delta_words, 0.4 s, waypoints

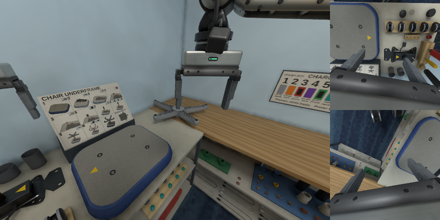R 95 116 261, 0 100 0, -100 0 3, 110. L -381 139 218, 1 100 0, -81 0 -59, 97. Base. Head 2 27. Camera 547, 0 46 89, 100 0 0

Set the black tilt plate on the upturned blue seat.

R right 0 L left 77 down 76 away 12 ccw 25
